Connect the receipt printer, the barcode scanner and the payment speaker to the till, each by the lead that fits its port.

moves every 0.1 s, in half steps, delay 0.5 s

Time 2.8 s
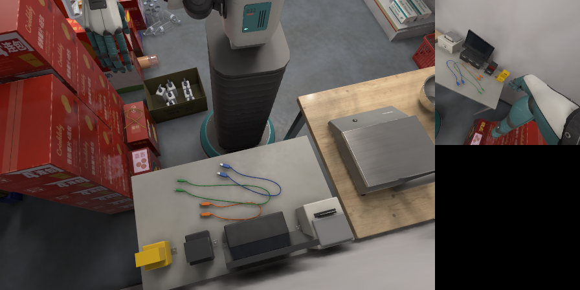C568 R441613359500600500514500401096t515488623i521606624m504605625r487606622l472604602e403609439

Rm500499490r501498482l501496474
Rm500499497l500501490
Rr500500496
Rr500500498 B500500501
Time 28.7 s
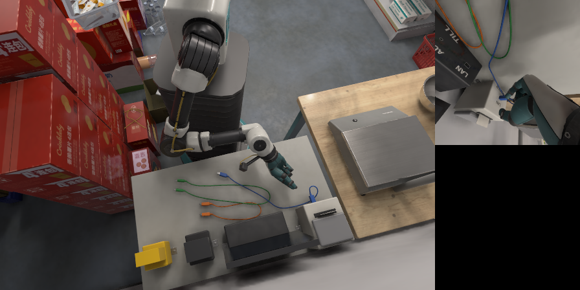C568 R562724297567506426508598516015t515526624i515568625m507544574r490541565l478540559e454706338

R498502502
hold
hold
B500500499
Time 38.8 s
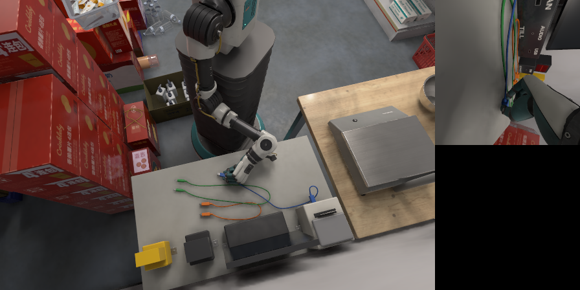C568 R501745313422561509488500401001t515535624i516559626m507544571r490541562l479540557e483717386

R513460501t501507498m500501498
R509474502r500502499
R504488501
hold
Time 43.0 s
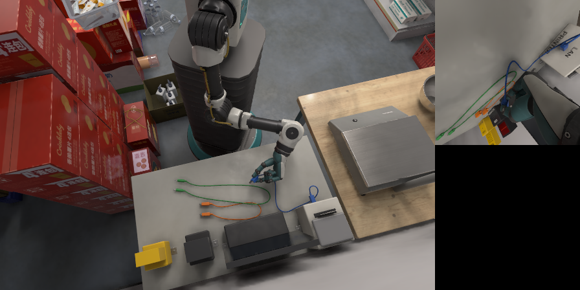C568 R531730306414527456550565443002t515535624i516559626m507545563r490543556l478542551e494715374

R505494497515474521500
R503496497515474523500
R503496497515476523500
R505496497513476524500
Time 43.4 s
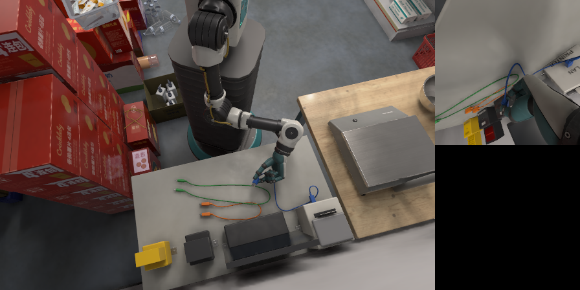C568 R532729305420519444546579460002t515535624i516559626m507545563r490543556l478542551e494715374

R505494495513474524500
R505496495515474523500
R505498493513474524500
R508502488513476524500
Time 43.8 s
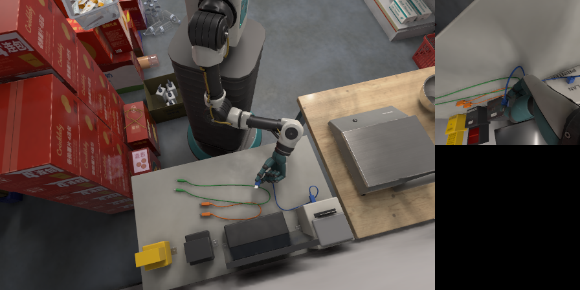C568 R533728304429514431538590478002t515535624i516559626m507545563r490543556l478542551e494716374

R509504484513476524500
R511508475513476524500
R512514469511476522500
R512518463508482517500
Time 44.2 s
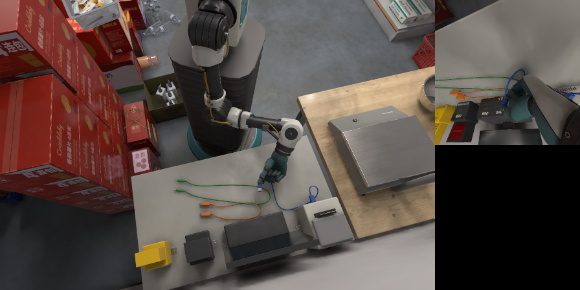C568 R534728302441510420525597494002t515535624i516559626m507545563r490543556l478542551e493716374

R512522461504490509500
R509518465503496503500
R507514474
R506510482
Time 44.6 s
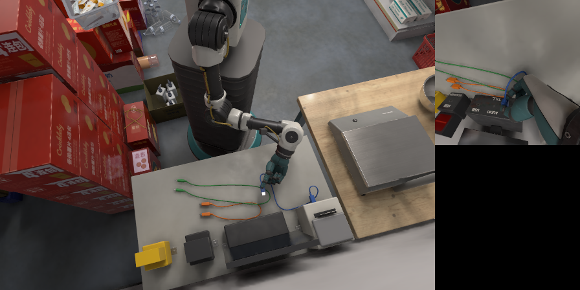C568 R537730297454509412508600506002t515535624i516559626m507545563r490543556l478542551e494715371

R503508487
R502504491
R503502493
R502500498
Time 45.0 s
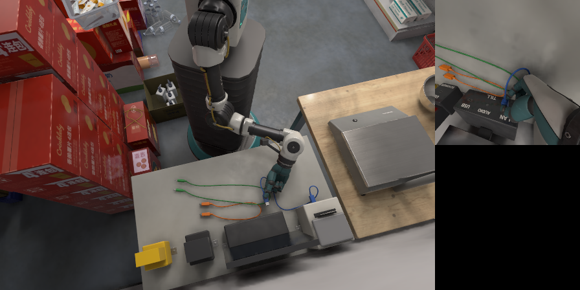C568 R539734289459509409501600509002t515535624i516559626m507545563r490543556l478542551e497713367

hold
hold
hold
hold
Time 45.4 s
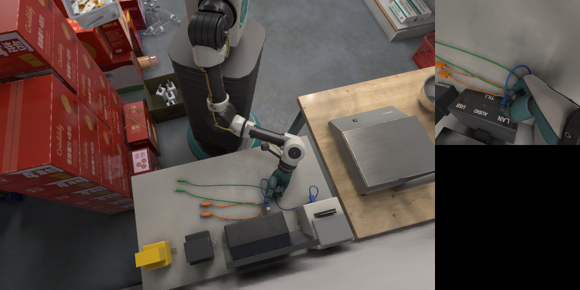C568 R540737286459509409501600509002t515535624i516559626m507545563r490543556l478542551e498712366

R501498496498500498500
R502498491
R502498491
hold
R500496500
Rt503512497m500500499
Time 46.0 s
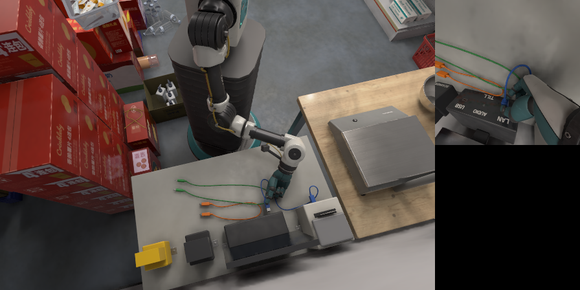C568 R540737285459509409501600509002t515535624i516559626m507545563r490543556l478542551e498712366

R500496502
hold
hold
R500498500500500498500
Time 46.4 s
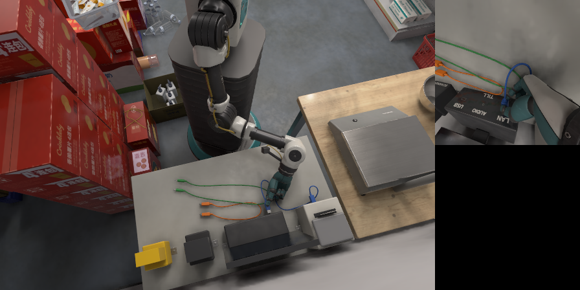C568 R541737284459509409502600509002t515535624i516559626m507545563r490543556l478542551e498712365

hold
R501496496
R501496496
R503496493
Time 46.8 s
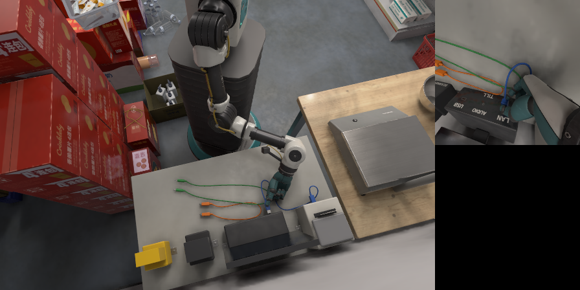C568 R541737284459509409502600509002t516535624i516559626m507545563r490543556l478542551e498712365

R503494493
R503494493
R503494493t501513495i502488496
Rt501515495i502485495
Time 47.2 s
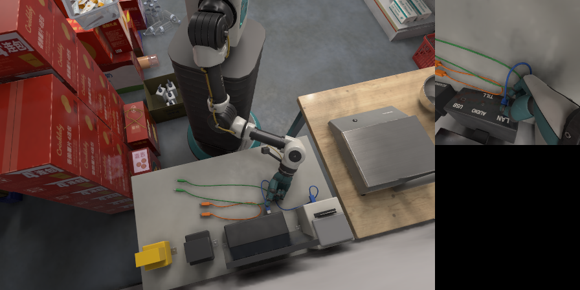C568 R541737283459509409503600509002t516535624i516559626m507545563r490543556l478542551e498712364

Rt501517494i502482494
Rt501519493i503480492
Rt501521492i504478491
Rt502527488i505472487
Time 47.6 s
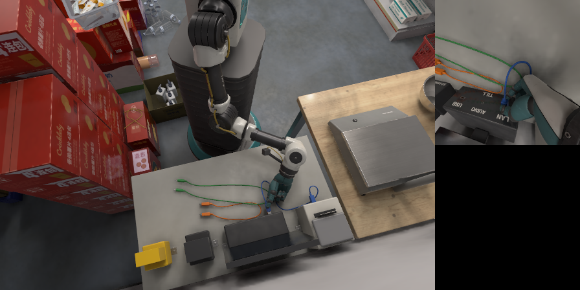C568 R541737282459509409502600509002t517535624i516559626m507545563r490543556l478542551e499711364

R502494491t503532484i506468483
R504494491t503533483i506467482
R505494493t504532484
R503492493i506466482
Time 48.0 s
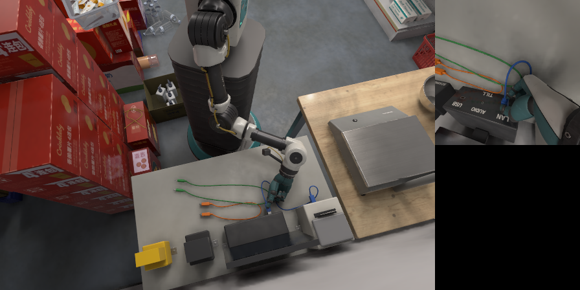C568 R541737282459509409502600509001t517536624i516559626m507545562r490543556l478542551e499711364

R502492489
R503492487
R505492487
R505492487
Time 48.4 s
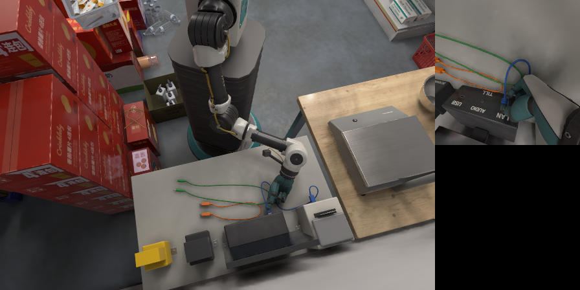C568 R542737281459509409502600509000t516537624i517559626m507545562r490543556l478542551e500711363

hold
hold
hold
R504492491
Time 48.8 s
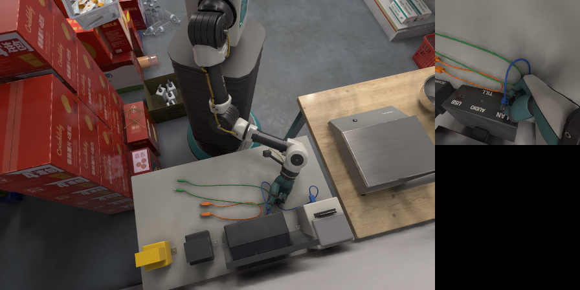C568 R542737280459509409502600509000t517537624i516559626m507545562r490543556l478542551e500710362

R504490489
R504490489
hold
R503492493
R500494500
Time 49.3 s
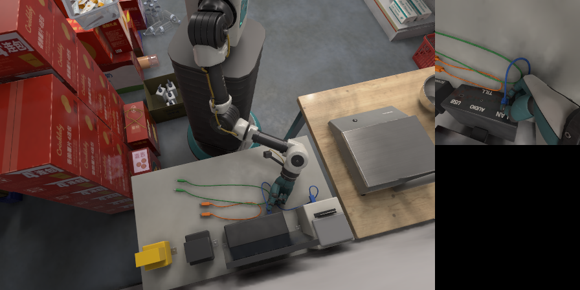C568 R542737279459510409502600509000t517537624i516559626m507545562r490543556l478542551e501710362

R498496502t502531484
R499498504
hold
R499496504
Rt502525489i505472487r499500499l500500499
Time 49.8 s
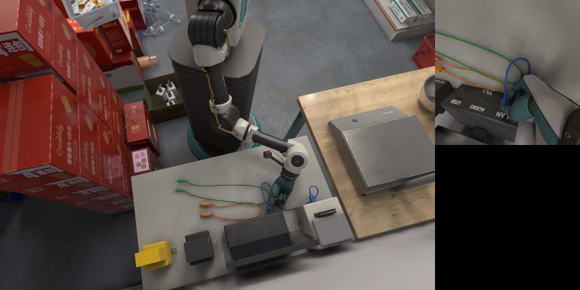C568 R542737279459509409502600509000t517537624i516559626m507545562r490543556l478542551e500710362

R501496504t501517494i504480492m500501499
Rt501514495i503483494
Rt501516494i502481492
Rt500515495i500481493m500500501
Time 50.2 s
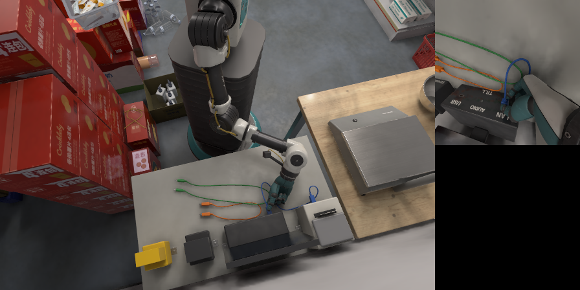C568 R542737279459509409503600509000t516536624i516559626m507545562r490543556l478542551e500711362

Rt500506498i500493498
Rt500499500i501501500m500499500
Rt500497500i501503500m500500499
Rt501496500i501504500
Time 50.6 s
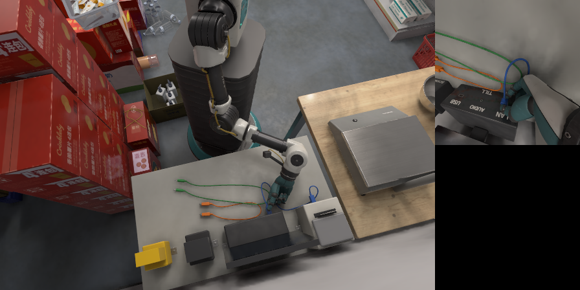C568 R542737279459509409503600509002t516535624i517559626m507546562r489543555l478542550e500711362

Rt500494500i499506499m500499505r500499502l500499501
Ri498504499m500498508r500498506l501498505
Rt499498500i497502499m499500507r500499504l501499504
R501498504t499498500i498501500m499500506r500499506l501499505
R507496515m500500505r500499505l501499504
R516490529r500499505l501499504
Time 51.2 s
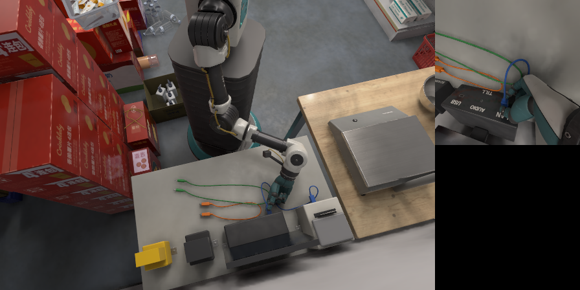C568 R542737280459509409503600509009t516531624i518564626m507545563r489543556l478542551e500711363

R524464544m500500502r500500502l500500502
R525436552r500500501l500500501
R515424552494508493500
R504428546491516486500
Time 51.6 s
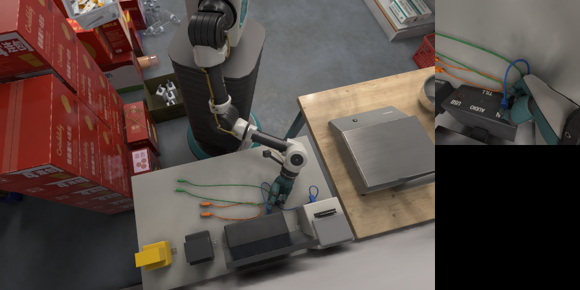C568 R542737281459509409502600509013t515527624i516567625m506544572r490541563l478539557e500711363

R490450531488522480500
R483474514485526477500
R476494503483528477500
R475500499483528477500
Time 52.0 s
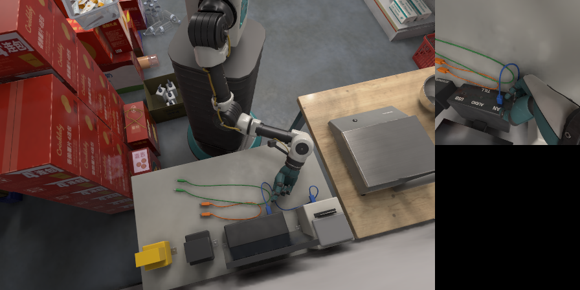C568 R547727290458509410504600508013t515527624i515567626m506544574r490540566l478539559e504712368

R473504500483526477500
R475504497483522479500
R484502499489516488500
hold
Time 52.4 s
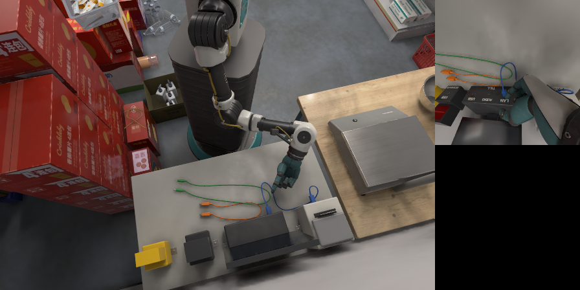C568 R544720294446508416519598497014t515527624i515567626m506544574r490540566l478539559e504713369

R500498502
hold
hold
B501501491
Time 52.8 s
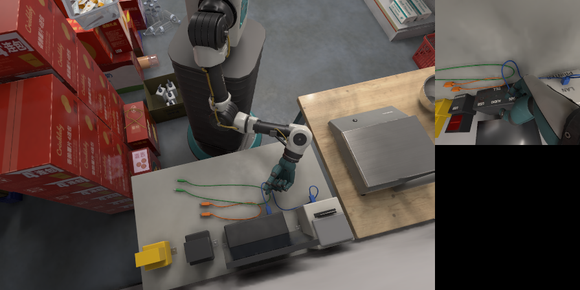C568 R538722294433508426532593481014t515527624i515567626m506544574r490540566l478539559e499713367

B504503475
B507506457
B508508444
B509508438
B509508438
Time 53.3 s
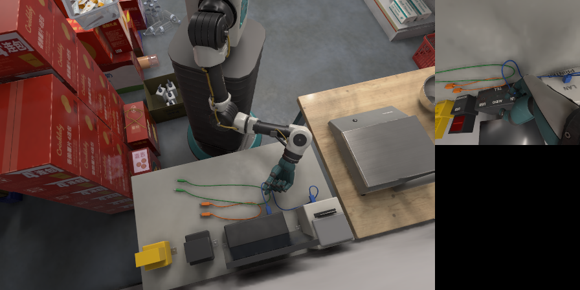C568 R538722294432508427532593481014t515527624i515567626m506544574r490540566l478539559e500713367

B508506448
B505504463
B503502481
hold
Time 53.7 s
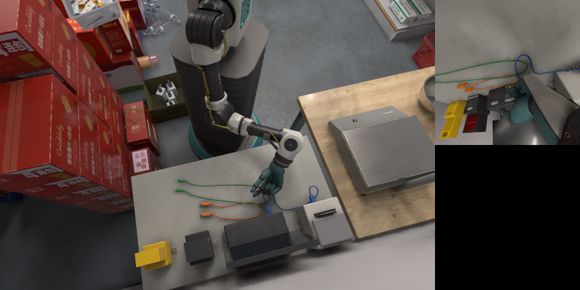C568 R522722292423508436529593477014t515527624i515567626m506544574r490540566l478539559e492713370

hold
hold
hold
R498496500490508492500
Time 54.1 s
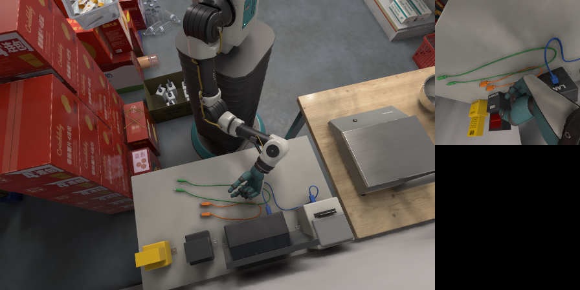C568 R505722291415508447525593473014t515527624i515567626m506544574r490540566l478539559e487713372

R495496495482516483500
R492496493477518480500
R492496493475520479500
R492496493475520479500
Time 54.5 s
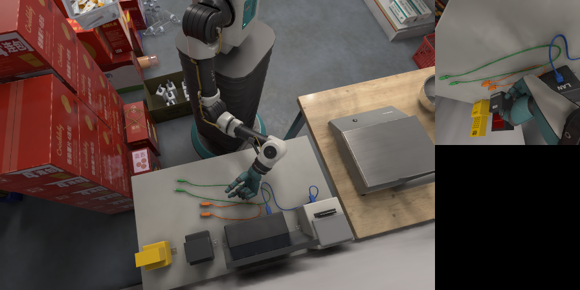C568 R504722291415508447525593473014t515527624i515567626m506544574r490540566l478539559e487713372

R492494493475520479500
R492494493477518480500
R492494493477520480500
R492494493475520479500
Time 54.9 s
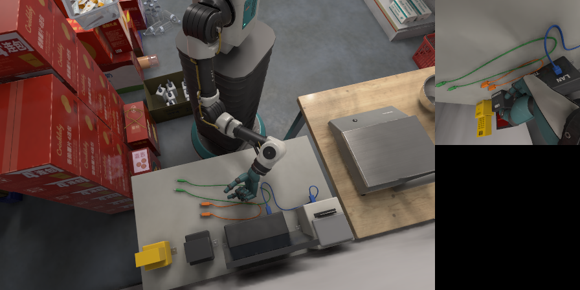C568 R503722290412511454531587462014t515527624i515567626m506544574r490540566l478539559e486712371

R492494493475520479500
R492494493477520478500
R492494493477520478500
R492496493475518481500
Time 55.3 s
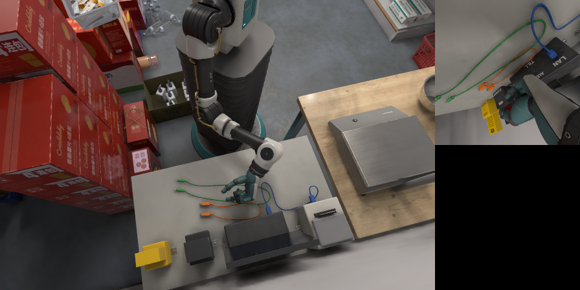C568 R501722289408519466537572441014t515527624i515567626m506544574r490540566l478539559e483711369

R492496493475520481500
R492496491477520480500
R492496490477520478500
R490498490477520480500
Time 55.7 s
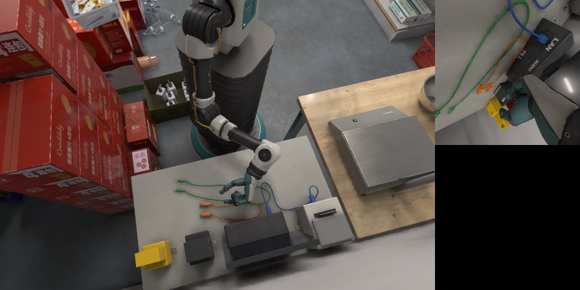C568 R500722287407527475537556426014t515527624i515567626m506544574r490540566l478539559e481711368

R489500488477520480500
R490502484477522478500
R491504477477522478500
R490510471479522480500
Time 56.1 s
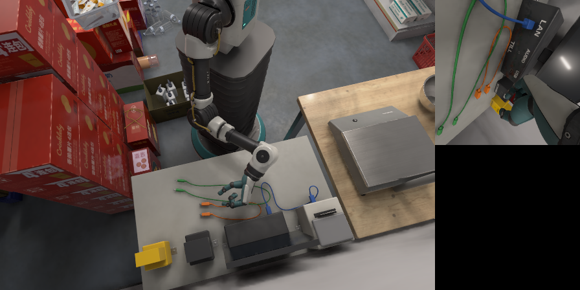C568 R498722286409538483531535412014t515527624i515567626m506544574r490540566l478539559e478709366

R487518470481522479500
R485524470484518483500
R486530474489514486500
R487532486494508493500
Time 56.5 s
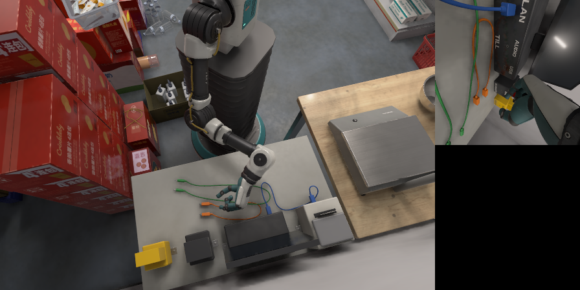C568 R496723282414550490521516403014t515527624i515567626m506544574r490540566l478539559e476708363

R489526496
R492518502
R495512503
R495510503
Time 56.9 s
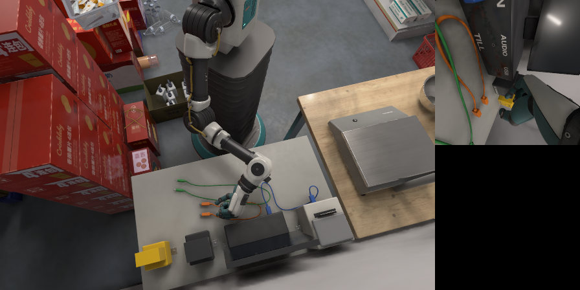C568 R493728276420560495508502400014t515527624i515567626m506544574r490540566l478539559e476706360

R497508503
hold
R500498502
hold
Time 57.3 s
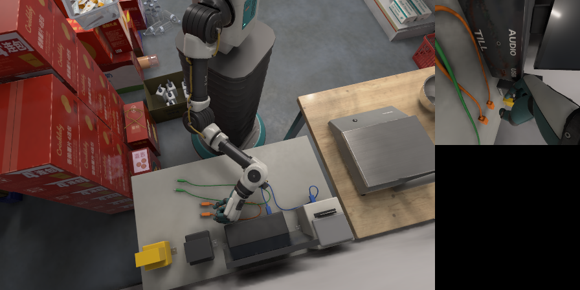C568 R491734275421561496505500400014t515527624i515567626m506544574r490540566l478539559e475706360

hold
hold
hold
R498496502
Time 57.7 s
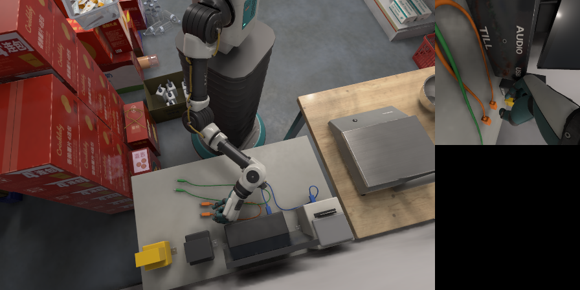C568 R491736275421561496505500400014t515527624i515567626m506544574r490540566l478539559e475706361

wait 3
R492508502
R484520501
R480528500
R480526500
R482522502
R488516503
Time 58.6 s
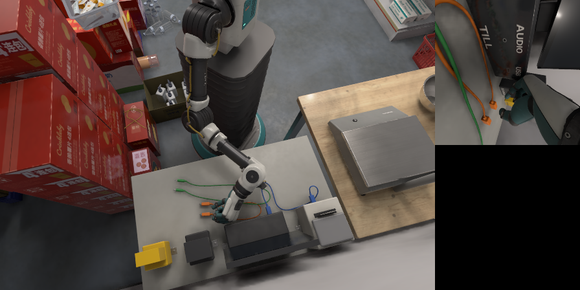C568 R490736275421561496505500400014t515527624i515567626m506544574r490540566l478539559e474706361

R492512502
R494508501
hold
hold
